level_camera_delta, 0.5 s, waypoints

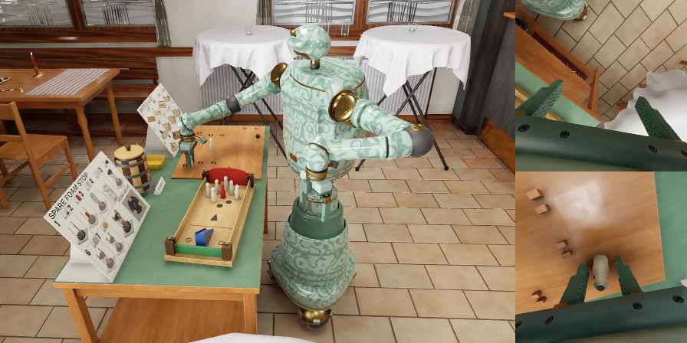R -340 904 1637, -1 100 0, -16 0 -99, 40. L 170 743 1026, 0 100 0, 46 0 -89, 110. Base. Camera 942, -1 51 86, 100 2 0

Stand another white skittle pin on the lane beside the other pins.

R500500501500500500460 L500500500 B500500500
